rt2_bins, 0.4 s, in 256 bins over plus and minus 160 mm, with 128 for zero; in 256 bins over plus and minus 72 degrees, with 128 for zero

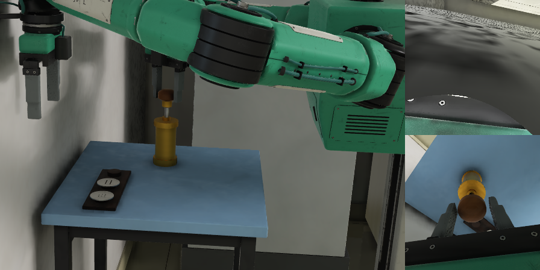R 471 -102 172, 0 0 -100, -81 58 0, 53. L 640 353 260, 0 0 -100, 0 -100 0, 110. Camera 335 1450 557, 3 -95 -30, -100 -4 4

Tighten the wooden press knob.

0 128 128 128 128 127 217 132 128 128 128 128 128 128 0
